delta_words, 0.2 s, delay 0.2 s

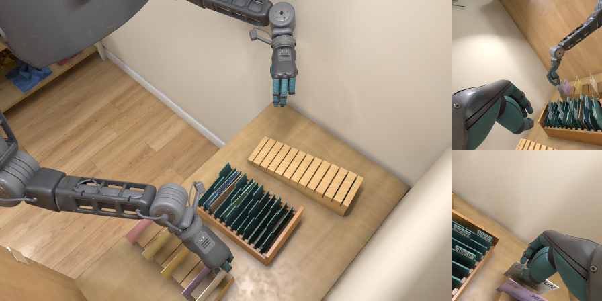R -74 892 224, 4 100 -2, 72 -4 -69, 9, tips 15 35 125, 24 59 125, 6 59 126, -10 40 66. L 96 770 617, -1 86 -51, 0 51 86, 8, tips 15 -35 124, 24 -58 125, 6 -58 125, -10 -40 66. Base. Camera 1063, -6 86 51, 100 7 0

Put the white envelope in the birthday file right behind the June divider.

R left 23 up 9 near 57 tipnear 1 ccw 2 tipright 1 close 1t500501500i500500500m500500500r500500500 L right 0t500500500i500500500m500500500r500500500 B500500500
